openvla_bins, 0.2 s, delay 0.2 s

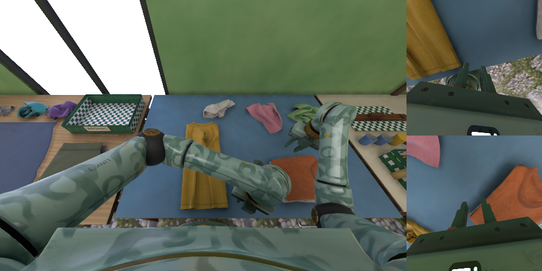R 381 49 583, -5 51 86, 81 52 -26, 30. L 142 231 470, -1 59 81, 87 40 -28, 26. Base. Head 0 54. Camera 1370, 0 -58 -81

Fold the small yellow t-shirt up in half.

111 136 121 124 135 138 71 113 122 130 128 112 105 59 128 128 128 128 128
